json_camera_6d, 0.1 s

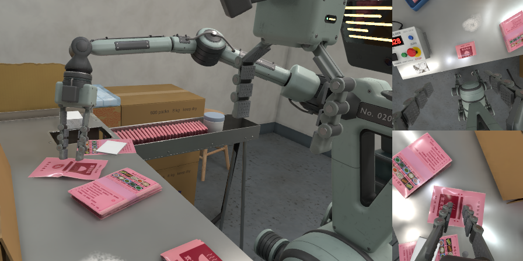R -296 51 747, -9 100 2, -100 -9 -1, 26. L 98 2 391, -9 94 34, -56 -33 76, 116. Camera 1121, 9 -94 -34
{"right": {"position": [-0.296, 0.051, 0.747], "rotation": [0.011, 0.016, -1.000, -0.996, -0.086, -0.012], "gripper": 0.026}, "left": {"position": [0.098, 0.002, 0.391], "rotation": [-0.822, 0.122, -0.557, -0.563, -0.329, 0.758], "gripper": 0.116}}

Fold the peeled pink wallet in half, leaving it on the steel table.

{"right": {"position": [-0.300, 0.062, 0.747], "rotation": [0.078, 0.006, -0.997, -0.994, -0.071, -0.078], "gripper": 0.026}, "left": {"position": [0.098, 0.002, 0.391], "rotation": [-0.822, 0.122, -0.557, -0.563, -0.330, 0.758], "gripper": 0.116}}
